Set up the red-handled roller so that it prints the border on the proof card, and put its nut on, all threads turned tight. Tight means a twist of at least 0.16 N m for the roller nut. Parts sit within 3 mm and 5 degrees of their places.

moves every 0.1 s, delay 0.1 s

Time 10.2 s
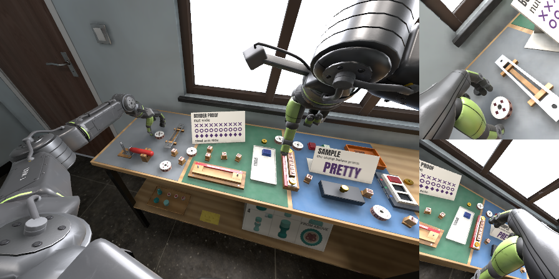C543 R544560319500600499544501590096t515488623i523606624m506606625r490540566l479539560e601528264 L435629409500600500456500410059t515490624i524417625m507416625r490460566l479461560e405576316

L501518499t500495500i500505500m500505500
L500510498t500496500i500505500m500505500
L500503498t500496500i500505500m500505500
Lt500496500i500505500m500505500
Lt500496500i500505500m500505500
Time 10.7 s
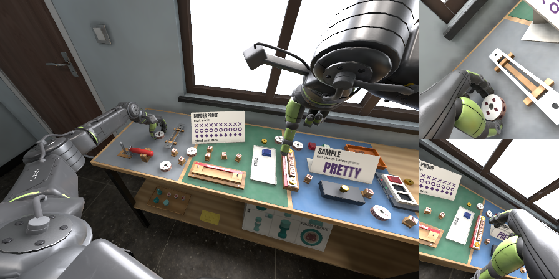C543 R544560319500600499544501590096t515488623i523606624m506606625r490540566l479539560e601528264 L436637409500600500456500410045t515484624i524424625m506423625r490460566l479461560e406579316

L501499499t500497500i500504500m500505500
Lt500501500i500499500m500505500
Lt500499500i499500500m500501500
Lt501491499i499504500m500503499r500500499l500500499
Lt501481497i499509499m500506498r500500497l500500497
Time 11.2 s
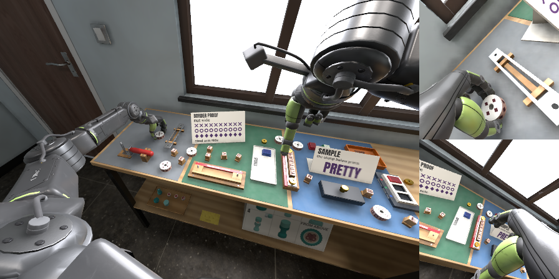C543 R544560319500600499544501590096t515488623i523606624m506606625r490540566l479539560e601528264 L436637410500600500456500410042t515484624i523426625m506428626r490460566l479461560e407579316

Lt502477495i499511498m499510496l501500497
Lr500500497
L500497498t502478495i499512497m500512496r500500497l501499497
L500490498t501478495m500511497
L500480499r500500497
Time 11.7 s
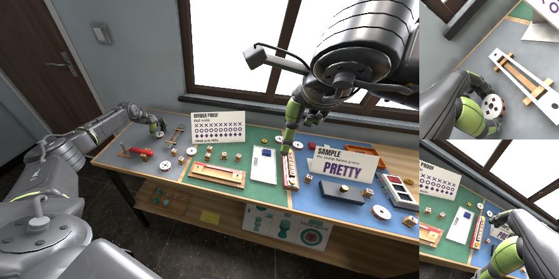C543 R544560319500600499544501590096t515488623i523606624m506606625r490540566l479539560e601528264 L436636409500600499456499410038t515481624i523427625m506428625r491460562l479460555e406578316

L501468499r499500497l500500498
L501460496
L500457487r500499497l500500498
L501459476
R500499498 L501467466500501500500
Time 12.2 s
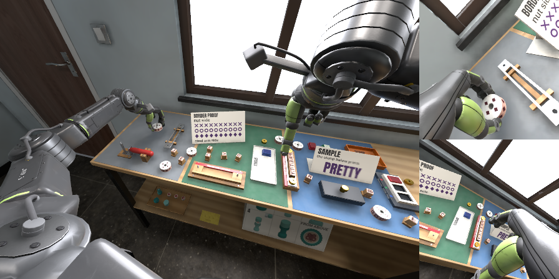C543 R544560319500600499544501590096t515488623i523606624m506606625r490540566l479539560e601528264 L436618406500600500456500410038t515481624i524428625m506429625r490460558l479460553e399570312

L500475459500501500500t502478495r499499499l500499499
L500482458
L501486461
L502491469r500498499l500499499
L501494479
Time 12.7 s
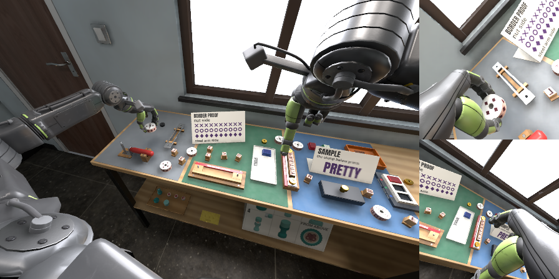C543 R544560319500600499544501590096t515488623i523606624m506606625r490540566l479539560e601528264 L436608386499600501456500410038t515481624i524428625m506429625r490458557l478459551e386558299

L501497489
hold
hold
L500498499
B501500501
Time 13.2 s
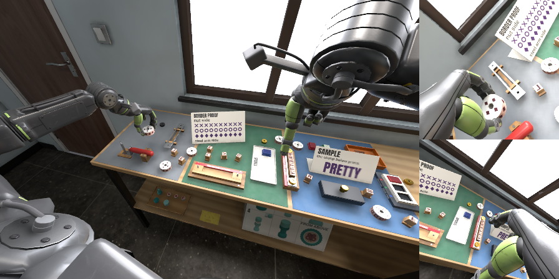C543 R544560320500600499544501590096t515488623i523606624m506606625r490540566l479539560e601528264 L436607382500600500456500410038t515481624i524428625m506429625r490457556l478458551e385556297

B505503511
B513507528
B521511545
B525513554
B524513552
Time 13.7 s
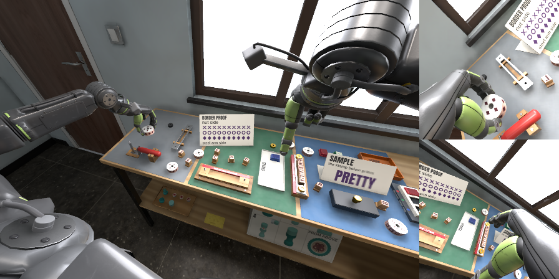C542 R543560320500600500544500590096t515488623i523606624m506606625r490540566l479539560e600528270 L436606383500600500455500410038t515481624i524428625m506429625r490457556l478458551e384556297

B519510540
B511506522
hold
hold
hold
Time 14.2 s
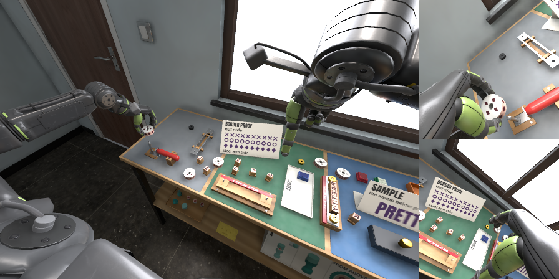C543 R544560318500600499544501590096t515488623i523606624m506606625r490540566l479539560e602528263 L436607382500600500455500410038t515481624i524428625m506429625r490457556l478458551e385555295

hold
hold
hold
hold
hold
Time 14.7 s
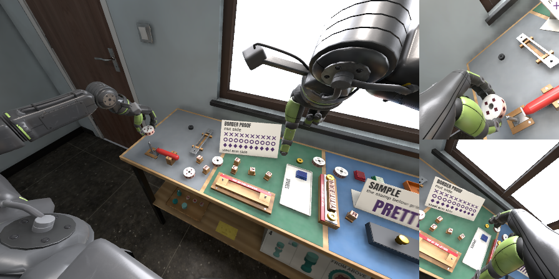C543 R544560320500600499544501590096t515488623i523606624m506606625r490540566l479539560e601528264 L436607383500600500455500410038t515481624i524428625m506429625r490457556l478458551e385556296

hold
L500499498
L497506497
L493514494
L494522494
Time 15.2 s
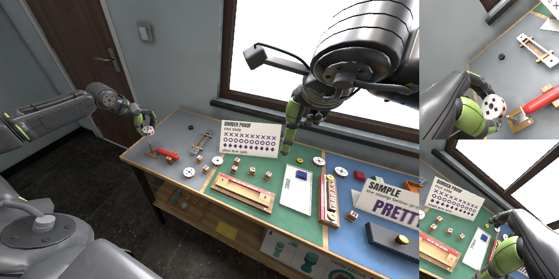C543 R544560319500600499544501590096t515488623i523606624m506606625r490540566l479539560e601528264 L435609382500600500455500410038t515481624i524428625m506429625r490457556l478458551e385555296

L497529496
L500532498
L501533498
L501531499
L500529498
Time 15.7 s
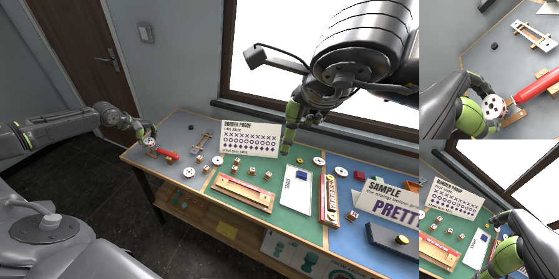C543 R544560319500600499544501590096t515488623i523606624m506606625r490540566l479539560e601528264 L434626381500600500455500411038t515481624i524428625m506429625r490457556l478458551e386558297

L500521498
L500514498
hold
L501501499
hold
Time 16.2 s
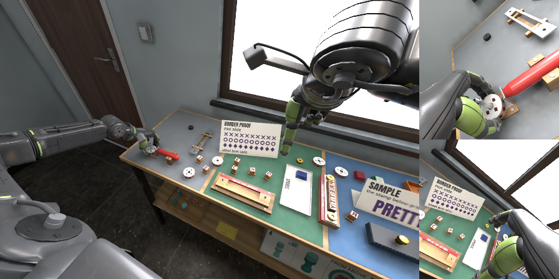C543 R544560319500600499544501590096t515488623i523606624m506606625r490540566l479539560e601528264 L433635381500600500456500410038t515481624i524428625m506428625r490457556l478458551e386561298

hold
L500498498
R502501500t500506501i500491501m500493500 Lt502484497i499508498m500507498
R508505503500501500500t500512501i500485501m500488500e503498496 L500498499t501495500i500503500m500502500
R517511508t500513501i501486501m500488500e507497492 L500495499t500501500i500499500m500499500
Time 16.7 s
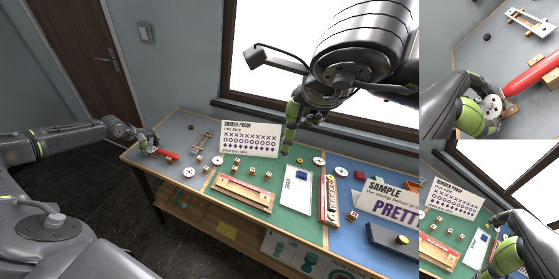C543 R544561320500600499544501590095t515491624i523600625m506602625r490540566l479539560e602528263 L434635381500600500456500410038t515481624i524427625m506428625r490457556l478458551e386561298

R526517514500502500500t500511500i501496500m500489500e512506492 L501485498t499503500i500497500m500497500
R533523518500503500500t500505500i500497500m500495500e514515494 L501475499t500505500i500495500m500494500
R537527520500504500500t500501500i500501500m501500500 L501464499t500511500i500489500m500487500r500501502l500501501
R538527522501504500500t500508500i500496500m500498500r500500499l500500499 L500459499500500499500t500508500i500492500m500490500r500502506l501502505
R538527522501504500500t500501500i500501500m500499500r500501500l500500499 L500465499t500504500m500495500r500502504l500502504
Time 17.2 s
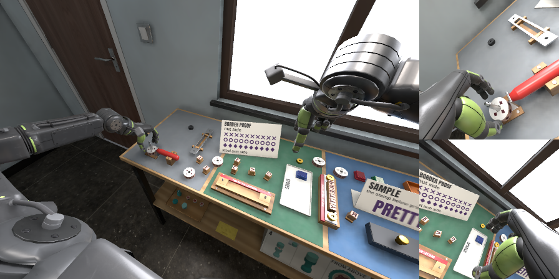C543 R560573330500600499549501587073t515503624i524590626m506591625r490540566l479539560e609535260 L434623381500600500455500410056t515489625i524418626m506418626r490458557l478459551e385556296

R538527521501504500500t500507500i500497500m500496500r500500499e509523497 L500476499r500501506l501501506
R538528521501503500500t500498500i500499500m500499500r500500501l500500501e507525499 L500487499r500501505
R539528522500503500500i500499500m500499500 Lr500501505l501500504
R539527522500504500500 Lr500500502l500500502
R538527521501504499500 Lr500500501
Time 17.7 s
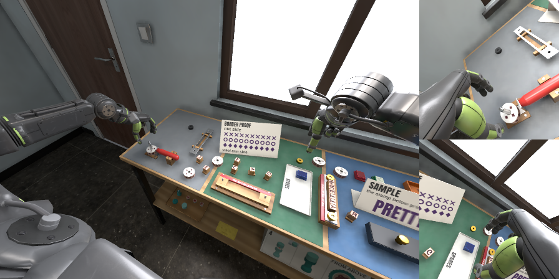C543 R580588342499600499554501584067t515506624i524588626m506588625r490540567l479539560e613546259 L433615381500600500455500410060t515491624i524416625m506416626r490460565l479461559e384554295

R538527521501504499500
R537527522501503500500r500500499
R537527522501503500500
R537528522501504500500
R537529521501504500500
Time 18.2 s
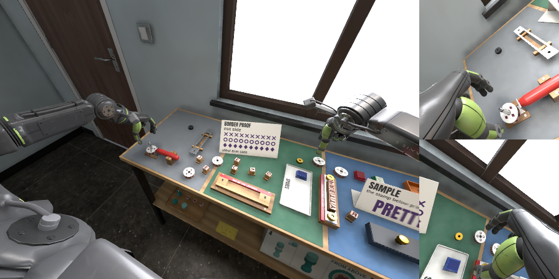C543 R599602354500600499559501581067t515506624i524588626m506588625r490540566l479539560e611553261 L433615381500600500455500410060t515491625i524416625m506416626r490460566l478461559e384554295

R533531520501504499500
R527534516501503499500
R520535512501503500500
R512529506
R504520502501502500500
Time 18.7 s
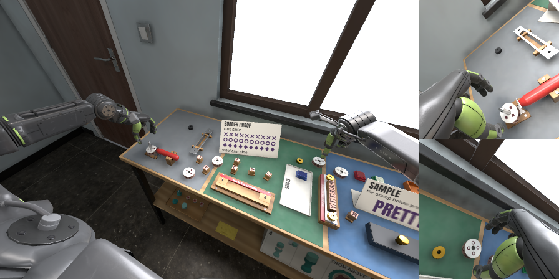C543 R615620364500600499564501577067t515506624i524588626m506588625r490540566l479539560e604563268 L433615381500600500455500410060t515491625i524416625m506416626r490460566l478461559e384554295

R501509500
R500502499
hold
hold
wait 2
R500498498
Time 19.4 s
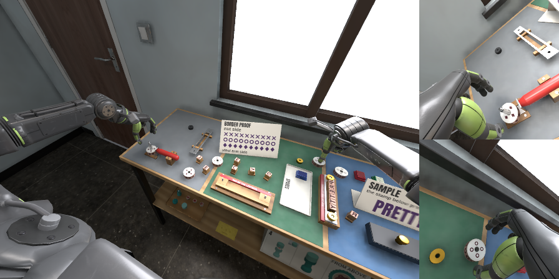C543 R616626365500600500566500575067t515506624i524588626m506588625r490540566l479539560e602566269 L433615381500600500455500410060t515491625i524416625m506416626r490460566l478461559e384554295

R500497498
hold
R500499498
hold
Rt500501500m500499500
R502503499t500505500i500496500m500495500
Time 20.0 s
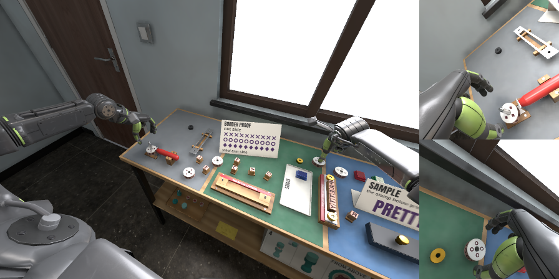C543 R616626364500600500566500575067t515506624i524588626m506588625r490540566l479539560e602566269 L433615381500600500455500410060t515491625i524416625m506416626r490460566l478461559e384554295

R503510499
R502518500t500505500i500496500m500495500
R501524500t500504500i500496500m500495500
R501523499500500499500t500504500i500496500m500495500
R501515498t500504500i500495500m500495500
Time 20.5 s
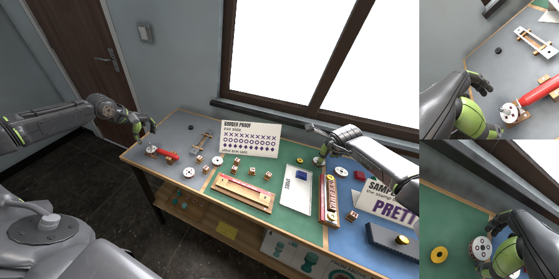C543 R617636365500600500566500575053t515513624i524582626m506580625r490540566l479539560e598571270 L433615381500600500455500410060t515491625i524416625m506416626r490460566l478461559e384554295

R500507498t500504500i500495500m500495500
Rt500504500i500495500m500495500
Rt500504500i500495500m500495500
Rt500504500i500494500m500495500
Rt500504500i500494500m500498500
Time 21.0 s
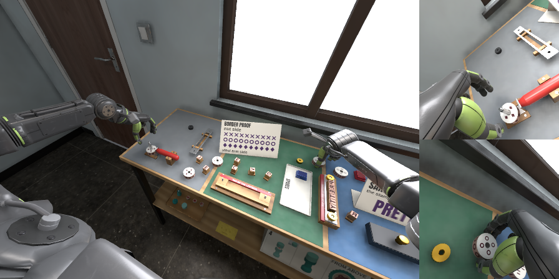C543 R617638365500600500566500575042t515517625i524574626m506574626r490540566l479539560e598572271 L433615381500600500455500410060t515491625i524416625m506416626r490460566l478461559e384554295

Rt499500500i500499500
Rt500509499i499496499m500496499r500500499l500500499
Rt501518496i499492498m500492497r500500497l501500497
Rt502523495i499489498m500489497
Rm500490497r500500497l501501497
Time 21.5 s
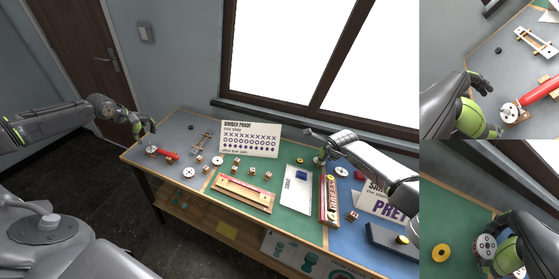C543 R617638365500600500566500575039t515519624i524573626m506572625r490540564l479539558e598572270 L433615381500600500455500410060t515491625i524416625m506416626r490460566l478461559e384554295

Rt502522495i499488497m500488496r500500497l501500497
R500493499r500500497
R500483499r500500497l500500498
R500470498
R498460497500499500500t502523495m499489497r500501497l500500498
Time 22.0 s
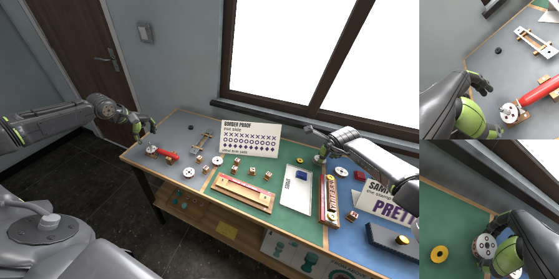C543 R617631365501600500566500575038t515519624i524572625m507571625r490540559l479540554e600568270 L433615381500600500455500410060t515491625i524416625m506416626r490460566l478461559e384554295

R490457492500498501500
R478462485500496501500l500501498
R468472478500495500500
R461483474500495500500r499501499
R458490472500496501500
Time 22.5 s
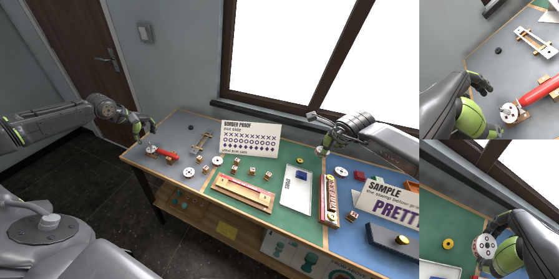C543 R604614357501600500560499580038t515519624i524572625m506571625r490541557l479540552e610559262 L433615381500600500455500410060t515491625i524416625m506416626r490460566l478461559e384554295

R457494472500496501500r499501499l500501499
R457496472500495500500
R456497471499495501500
R456496471499495501500r500502499
R456495472500495501500
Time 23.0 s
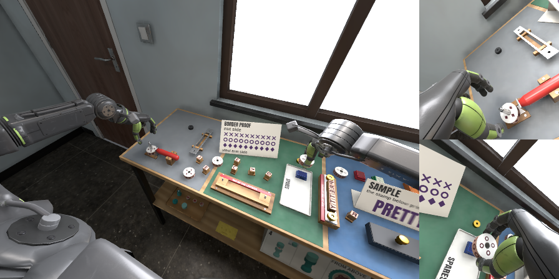C543 R581612342500600501553499585038t515519624i524572625m506571625r490542556l478541551e614557258 L433615381500600500455500410060t515491625i524416625m506416626r490460566l478461559e384554295

R457495472500495500500
R457495472499495500500
R458496473499496501500
R460496474500496501500
R468496479500496500500
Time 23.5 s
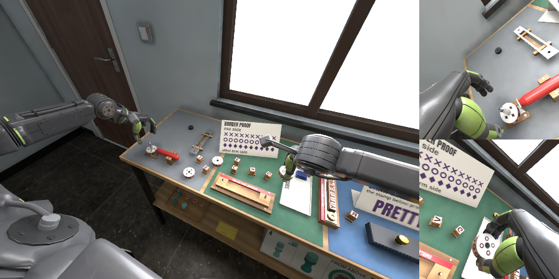C543 R560610329500600501547500588038t515519624i524572625m506571625r490543556l478541551e612556260 L433615381500600500455500410060t515491625i524416625m506416626r490460566l478461559e384554295

R478496485
R487498490499499501500
R495499495
hold
hold
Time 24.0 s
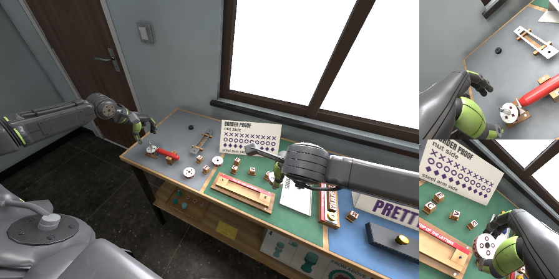C543 R552609323500600500544500590038t515519624i524572625m506571625r490543556l478541551e609556263 L433615381500600500455500410060t515491625i524416625m506416626r490460566l478461559e384554295

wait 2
B500502500
B500506500
B500512500
B500519500
B500525501
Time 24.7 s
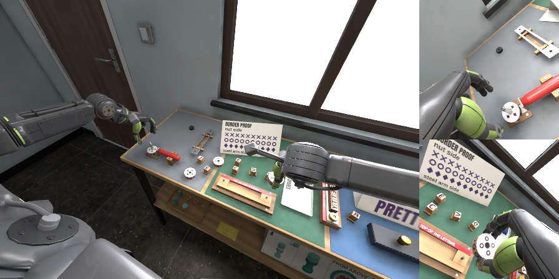C543 R551609323499600500544500590038t515519624i524572625m506571625r490543556l478541551e607556265 L433614381500600500455500410060t515491625i524416625m506416626r490460566l478461559e382554296

B500530501
B500535500
B500540500
B500545501
B500549501
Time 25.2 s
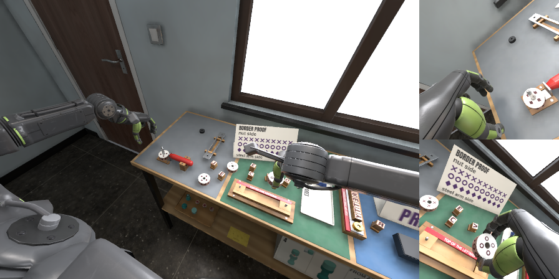C543 R551609323499600500544500590038t515519624i524572625m506571625r490543556l478541551e608556264 L433615381500600500455500410060t515491625i524416625m506416626r490460566l478461559e384554295

B500552501
B500555501
B500558501
B500559500
B500560500
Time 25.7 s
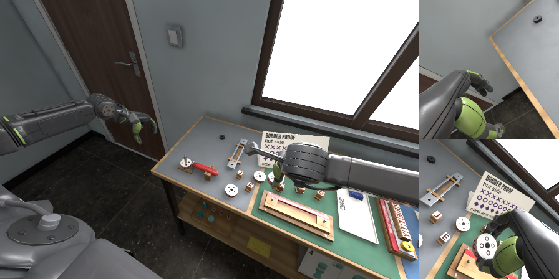C543 R551609323499600500544500590038t515519624i524572625m506571625r490543556l478541551e606556265 L433615381500600500455500410060t515491625i524416625m506416626r490460566l478461559e381554297

B499561501
B499561501
B500560501
B500559501
B500557501
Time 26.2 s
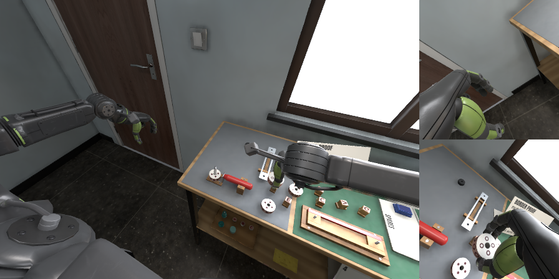C543 R552609323500600500544500590038t515519624i524572625m506571625r490543556l478541551e610556263 L433615381501600500455500410060t515491625i524416625m506416626r490460566l478461559e385554295

B500554500
B500550500
B500547501
Rt503523495i498489498m500490497 B500543501
B500538501
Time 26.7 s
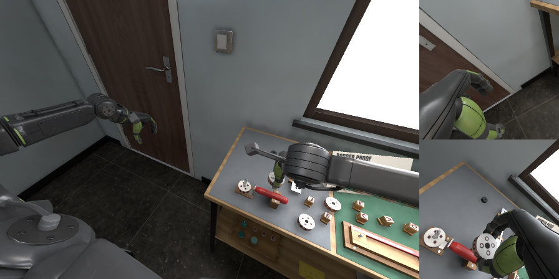C543 R552609323499600500544500590038t515519624i524572625m506571625r490543556l478541551e608556264 L434615381500600500455500410060t515491625i524416625m506416626r490460566l478461559e383554296

B500533500
B500528500
B500522500
B500516501
B500510500
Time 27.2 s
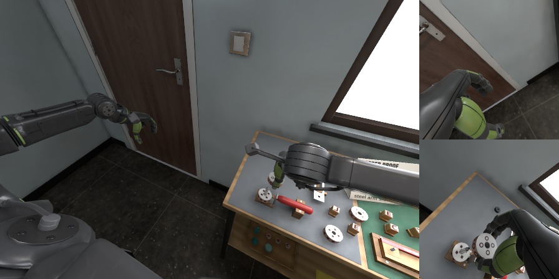C543 R552609323500600500544500590038t517519625i524573626m506571625r490543556l478541551e610556263 L434615381501600500455500410060t515491625i524416625m506416626r490460566l478461559e384554295

hold
hold
Rt500523494
hold
hold
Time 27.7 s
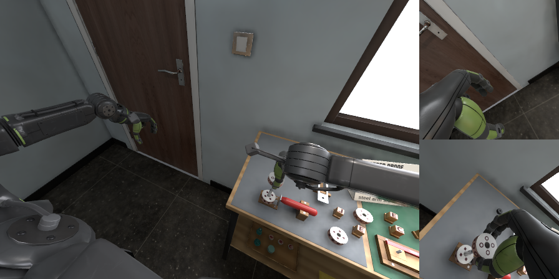C543 R552609323499600500544500590038t516519624i524573626m506571625r490543556l478541551e609556263 L433614381500600500455500410060t515491625i524416625m506416626r490460566l478461559e384554295

hold
hold
hold
hold
R502505498
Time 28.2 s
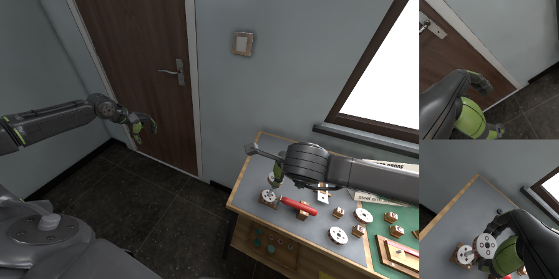C543 R552609323499600500544500590038t516519624i524573626m506572625r490543556l478541551e609556263 L433615381500600500455500410060t515491625i524416625m506416626r490460566l478461559e384554295

R502512498
R502520498
R501524498
R501527498
R500526499
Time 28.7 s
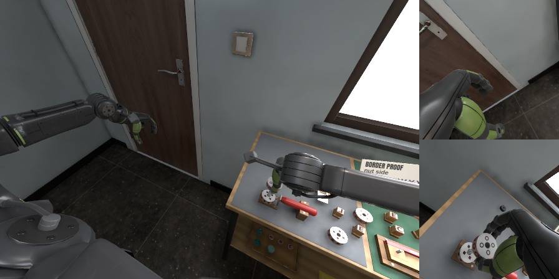C543 R552619323499600500544500590038t516519624i524573626m506572625r490543556l478541551e609562263 L433615381500600500455500410060t515491625i524416625m506416626r490460566l478461559e384554295

R500525499
R500521499
R501516498
R501510498
R501504499
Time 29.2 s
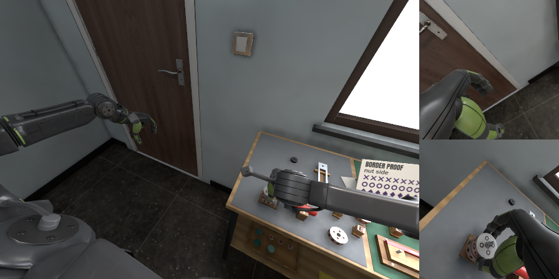C543 R552630323499600500544500590038t516519624i524573626m506572625r490543556l478541551e608567263 L433615381500600500455500410060t515491625i524416625m506416626r490460566l478461559e384554295

hold
hold
hold
Rt500522495
R501499499
hold
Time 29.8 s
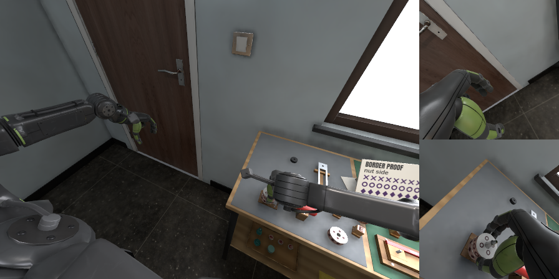C543 R552631323499600500544500590038t516519624i524573626m506572625r490543556l478541551e608568263 L433615381500600500455500410060t515491625i524416625m506416626r490460566l478461559e384554295

hold
Rt500520496i499489498m500490497
R501496498t500509499i500495499m500496499
R501488498t500499500i500501500m500501500
R501478499500501499500t500498500i500503500m500503500
